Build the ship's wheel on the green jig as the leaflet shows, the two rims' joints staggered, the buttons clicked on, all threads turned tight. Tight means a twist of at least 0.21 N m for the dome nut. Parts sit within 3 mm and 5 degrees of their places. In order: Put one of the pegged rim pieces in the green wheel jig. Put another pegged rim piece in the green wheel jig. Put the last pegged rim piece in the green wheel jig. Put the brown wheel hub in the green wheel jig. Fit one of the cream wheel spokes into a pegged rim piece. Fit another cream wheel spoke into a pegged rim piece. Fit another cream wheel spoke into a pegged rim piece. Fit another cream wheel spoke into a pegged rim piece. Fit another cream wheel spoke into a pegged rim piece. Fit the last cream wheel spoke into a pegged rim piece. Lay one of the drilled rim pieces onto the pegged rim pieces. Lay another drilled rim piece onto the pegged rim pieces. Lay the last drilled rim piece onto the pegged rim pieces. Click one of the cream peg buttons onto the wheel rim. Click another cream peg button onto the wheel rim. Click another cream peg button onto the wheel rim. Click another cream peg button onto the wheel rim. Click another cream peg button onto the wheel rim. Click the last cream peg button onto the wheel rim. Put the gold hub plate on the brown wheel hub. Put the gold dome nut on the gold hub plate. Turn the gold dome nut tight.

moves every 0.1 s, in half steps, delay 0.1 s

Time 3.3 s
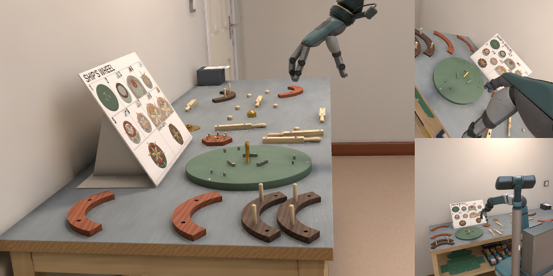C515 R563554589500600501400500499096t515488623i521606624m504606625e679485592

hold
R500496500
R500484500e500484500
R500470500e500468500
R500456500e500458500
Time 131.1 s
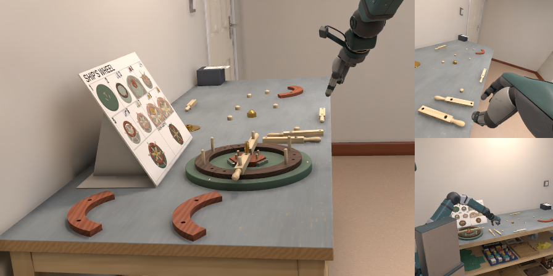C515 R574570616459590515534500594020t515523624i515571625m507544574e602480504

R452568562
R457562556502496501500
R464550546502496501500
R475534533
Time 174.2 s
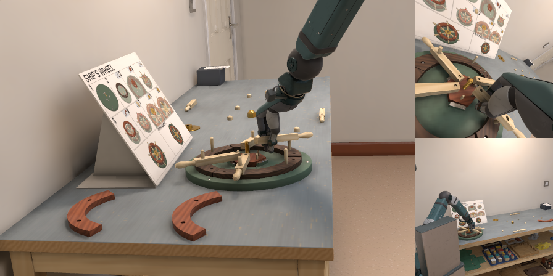C515 R529593571496600497453501588000t517542624i517555625m507545563e581479495

hold
R498500500t499510497
Ri501494498
hold
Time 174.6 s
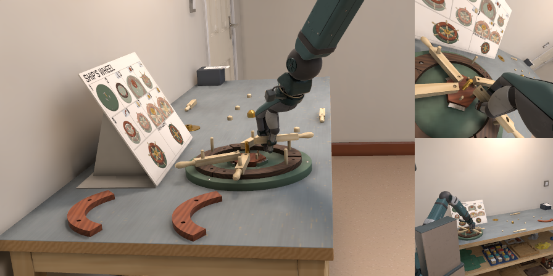C515 R528593571496600497453501588000t517543623i517555624m507545563e581479495

hold
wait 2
R498502499
hold
hold
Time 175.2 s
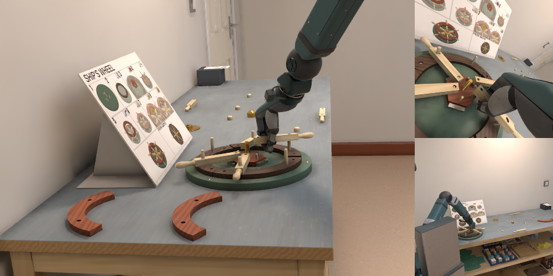C515 R528593572496600497453501588000t517543624i516555625m507545563e581479495

R498500499
hold
R498500499502500501500t498507497i500497499
R498500500506504507500
R498500500509506510500
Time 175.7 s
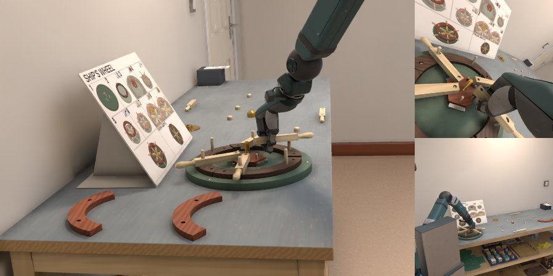C515 R528593571495600498453499588000t517543624i516555625m507545563e581479495

R498500500511506512500
R498504499509504510500
R498506499
R498508500
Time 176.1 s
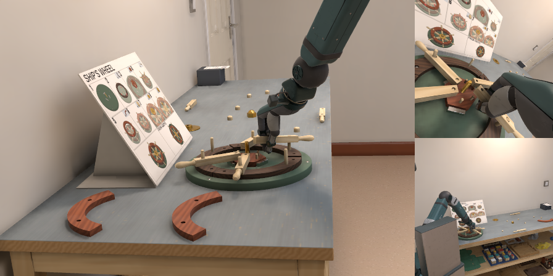C515 R528593572488599505457490590000t516543623i516556625m507545563e581479495

R498506500
R498506500
R500506498
hold
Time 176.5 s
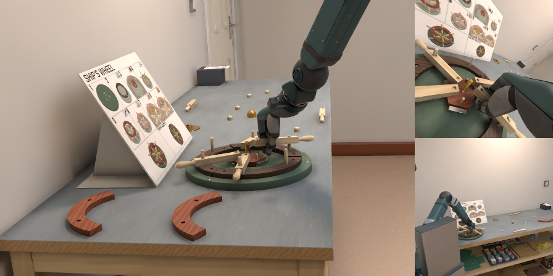C515 R528594572488599505457490590000t516543623i516556625m507545563e581480495

hold
R498502500
hold
Ri501495499m500500501
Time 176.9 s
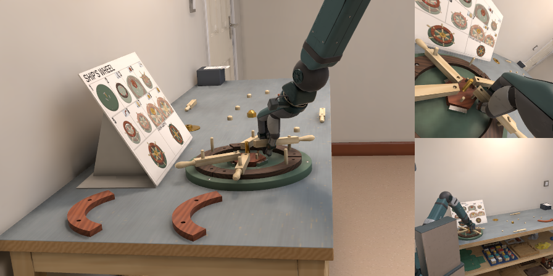C515 R528595572488599505457490590000t516543623i516556625m507545562e581480496

hold
Rt499508497i501494498
R497502497t499506498i501495498
R495504497i501494498
R495504497t500508497i501494498
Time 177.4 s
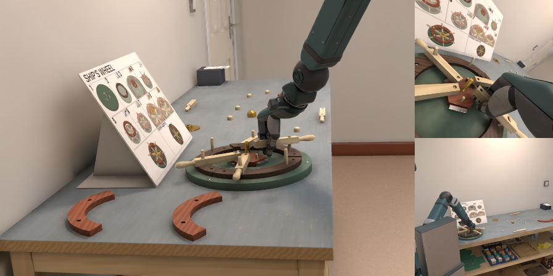C515 R528595572488599505457490590000t515543623i516556625m507545563e581480496

R495506497t500509497i501493498
R497506497t500510497
R498508499
R496508499
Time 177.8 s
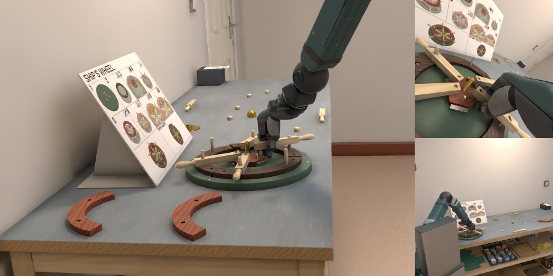C515 R528596572488599505457490590000t515543624i516556625m507545563e581480496

R496508499t501510496
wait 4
R497504497t500505498i500496499m500500501
R497502497t499500500i500499500
Rt500498500i500502500
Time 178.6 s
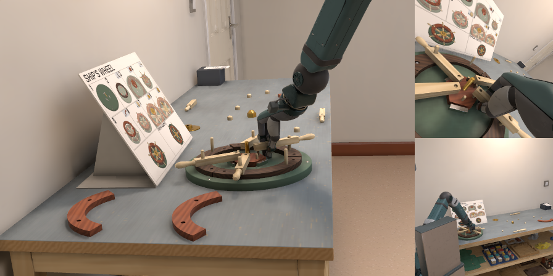C515 R528596572488599505457490589000t515543624i516556625m507545562e580481496

R495500497t500496500i500504500
R495498497500500500500t500487500i499511500m500500502
Rt500481500i499515500m500498507
R498496499t500485500i499511500m500499504
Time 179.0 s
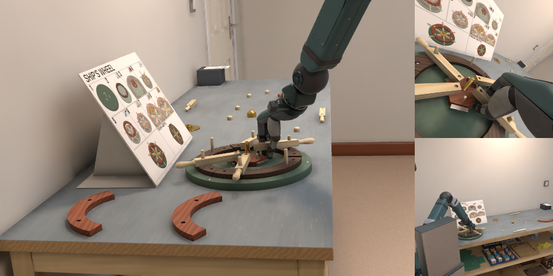C515 R527596572488599505456490589006t515534624i516564625m507545564e580480496

R498494499t500492500i500504500m500499507
Rm500500506
R500492500
R500470500
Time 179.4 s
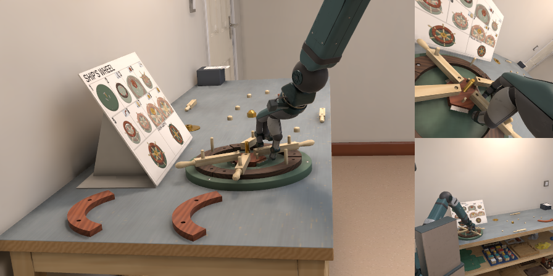C515 R527595572488599505456490589020t515523624i515571625m507544571e580480496

R500448500
R497438503501496496500
R493442506500490492500
R487464514502482485500
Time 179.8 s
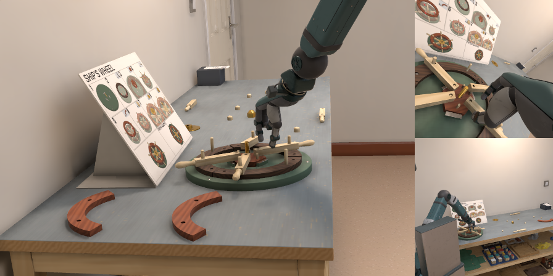C515 R527586572488599505455490589020t515523624i515571625m507544573e583476492

R482486519503476479500
R478500520502472477500m500500501
R476502520502472477500
R478500520502472477500
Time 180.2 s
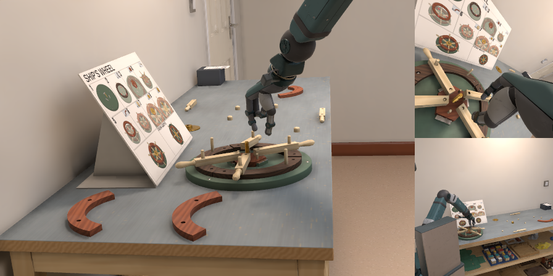C515 R524582575501600506441496581020t515523624i515571625m507544574e582477492

R479500522502470477500
R479500522503470479500
R478502520503470479500
R480506519501470479500
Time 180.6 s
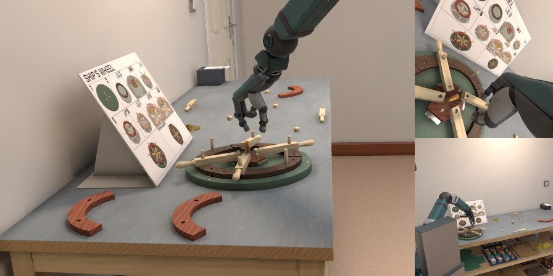C515 R520582580517598510425506566020t515523624i515571625m507544574e578482496

R482514517501472481500
R488530511501482489500
R495542505501492496500
R499538502
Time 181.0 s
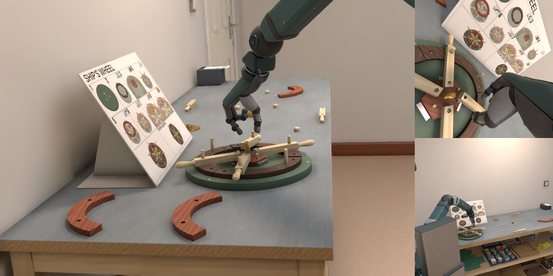C515 R517585584527595514416516551020t515523624i515571625m507544574e574489500

R500526500
R500514500
R500508500
R500504500
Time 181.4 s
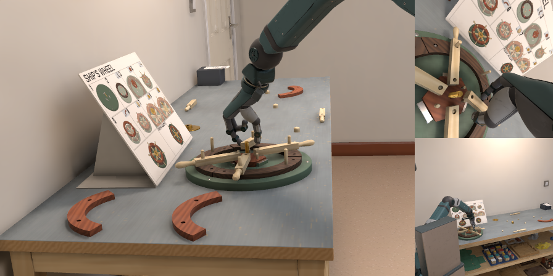C515 R517591584527595515415516550020t515523624i515571625m507544574e573492502

hold
hold
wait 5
R506498499
R510498498500502500500
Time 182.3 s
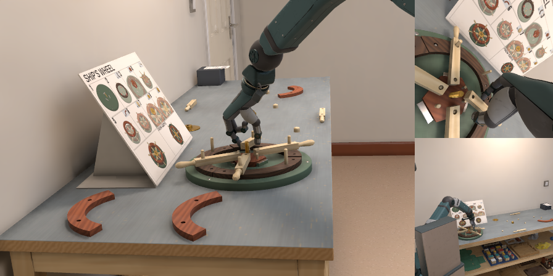C515 R517591584527595515415516550020t515523624i515571625m507544574e572492502

R510498498
R506498499
R504500499
R504500499
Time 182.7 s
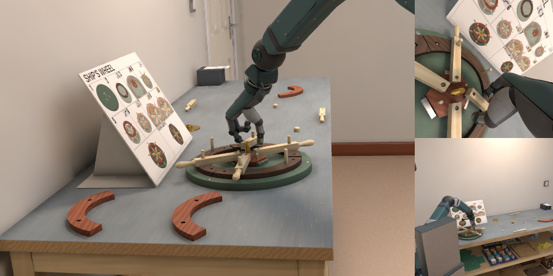C515 R518591584527595515416516551020t515523624i515571625m507544574e573491502

R504500499
R504498499
hold
R502500500
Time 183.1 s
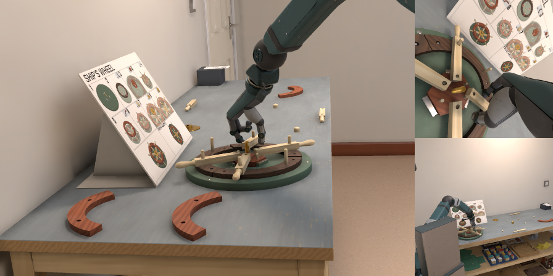C515 R519591583527595515416516551020t515523624i515571625m507544574e574490501

hold
hold
hold
R502500500i499500500
hold
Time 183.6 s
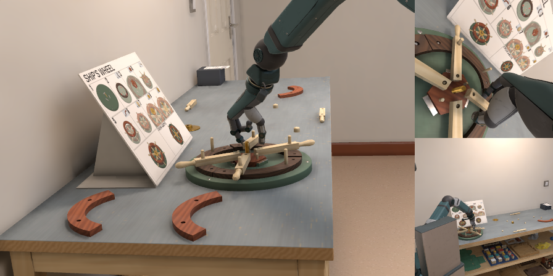C515 R519591583527595515416516551020t515523624i515571625m507544574e574490501

R502500500
R501500498
hold
R502500500
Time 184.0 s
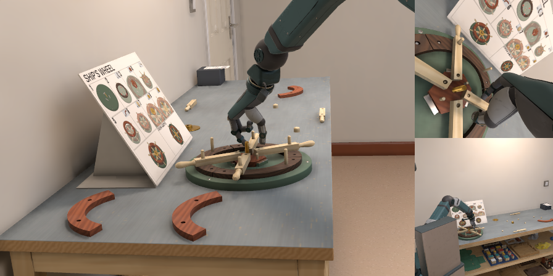C515 R520591583527595515416516551020t515523624i515571625m507544574e574490501

R502500500
hold
Ri501499500
hold
R500494498
R496468493499502502500
R489442482499504504500
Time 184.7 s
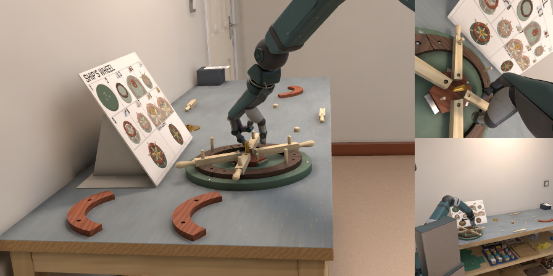C515 R520591583527595515416516551020t515523624i515571626m507544574e574489501

R473436459496510509500
R459448436494516516500
R450456424492518518500
R449456422493518520500
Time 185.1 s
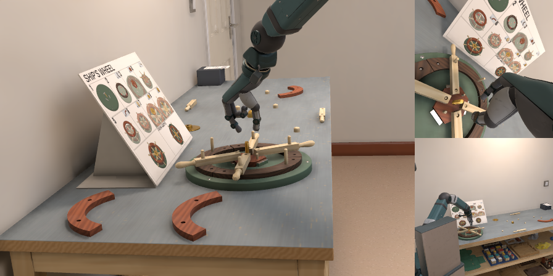C515 R515579575522597511418512557020t515523624i516571625m507544574e575482494

R449456422491518521500
R449458422490516519500
R449458422488516519500
R449458422488516519500
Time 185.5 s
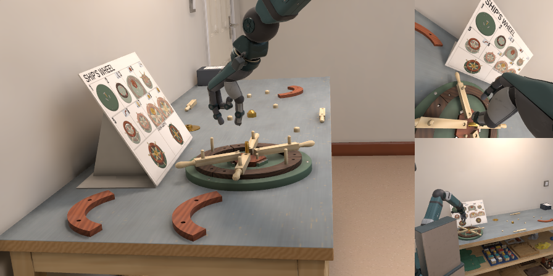C515 R504570558508600503425504566020t515523624i516571625m507544574e576474484

R453460429488514517500
R460468440489512515500
R476482463
R490494486
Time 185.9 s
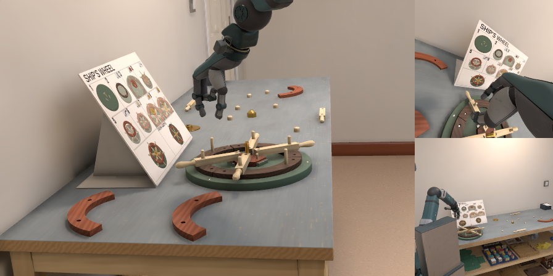C515 R494562544495600495432500573020t515523624i516571625m507544574e577469476

hold
hold
hold
B500500505
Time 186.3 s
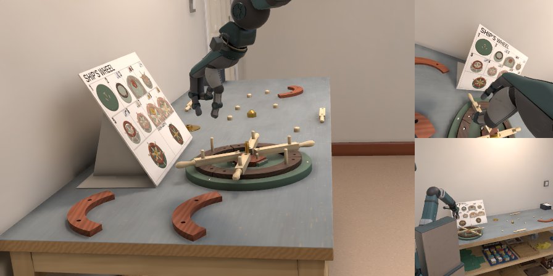C515 R493562542494600494433500574020t515523624i516571625m507544574e577469475

B500500513
B500500524
R500500498 B500500533
R500500498 B500500542
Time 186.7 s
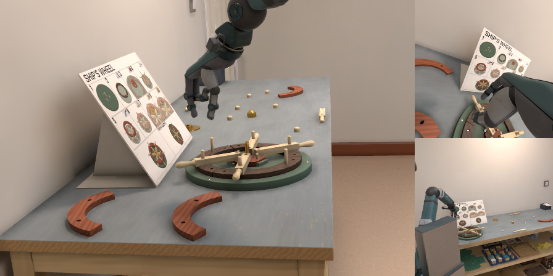C515 R490562537494600494430500572020t515523624i516571625m507544574e576469473

B500500550
B500500558
R500500498 B500500564
B500500570
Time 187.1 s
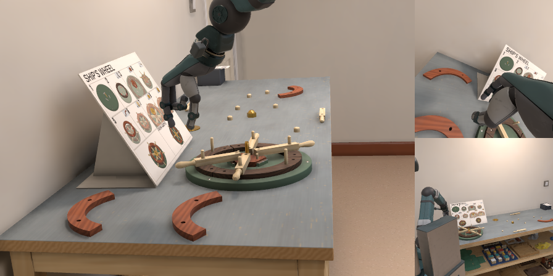C515 R478562517495600493421500561020t515523624i516571625m507544574e573469466

B500500575
B500500579
B500500581
R500498498 B500500583
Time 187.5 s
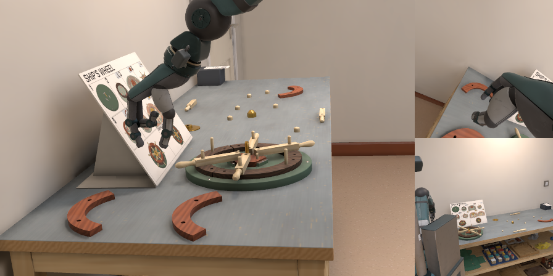C515 R467562483497600492409500542020t515523624i516571625m507544574e571469454

B500500584
B500500583
R500500500 B500500581
B500500578
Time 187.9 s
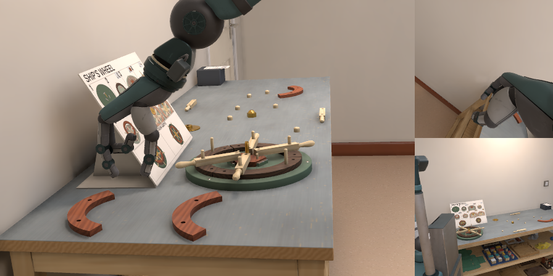C515 R464561442499600491402501519020t515523624i516571625m507544574e572469440

B500500574
B500500569
R500500500 B500500562
B500500555
